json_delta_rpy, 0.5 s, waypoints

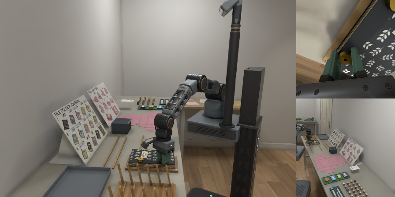R 131 603 52, 0 0 -100, 94 -33 0, 24. Base. Camera -324 1509 581, 50 -84 -22, -86 -51 1

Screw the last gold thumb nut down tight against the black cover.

{"arm": {"position": {"x": 0.1, "y": 0.2, "z": -0.1}, "rotation": {"roll": 0.0, "pitch": 0.0, "yaw": -25.3}, "grip": 0.17}}
